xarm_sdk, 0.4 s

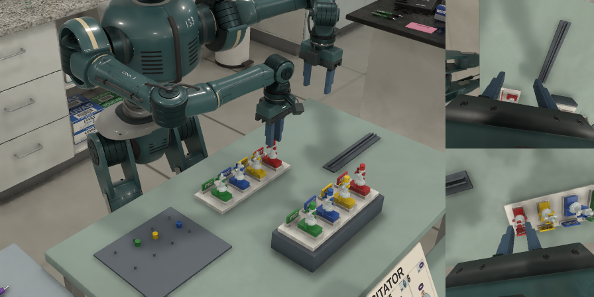R 382 156 98, 0 0 -100, 20 -98 0, 24. L 340 344 187, 0 -1 -100, 98 19 0, 60. Base. Camera 1382 -754 946, -67 50 -55, 59 81 1
right.set_servo_cartesian([382.0, 155.7, 97.9, 180.0, -0.1, 11.3])
right.set_gripper_position(185)
left.set_servo_cartesian([339.6, 344.0, 187.0, 179.8, 0.6, 100.9])
left.set_gripper_position(467)
base.move(0.0, 0.0, 0.0)

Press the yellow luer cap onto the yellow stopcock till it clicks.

right.set_servo_cartesian([389.0, 114.6, 115.4, 180.0, -0.1, 11.3])
base.move(-0.2, 0.1, 0.0)
